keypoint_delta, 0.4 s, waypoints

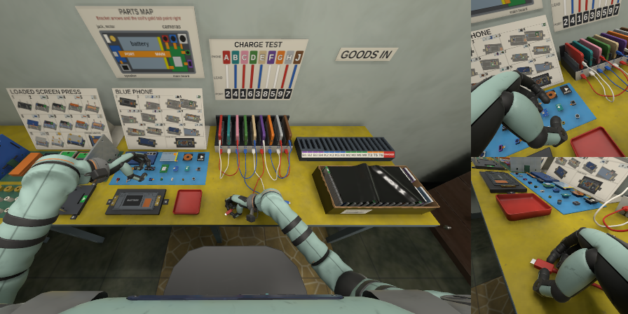R -25 644 219, -46 82 -34, -59 0 80, 4, tips 16 27 91, 15 51 92, 5 36 62. L -280 429 279, 58 82 2, 4 0 -100, 13, tips 14 -21 91, 14 -58 91, 5 -36 62. Base. Head 0 49. Camera 1442, 0 79 62, 100 0 0

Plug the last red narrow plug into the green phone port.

R500502500497501503503501496t500514491i503486491m500500497 L500500500500500496499500505t500500500i500500500m500500500 B500500500
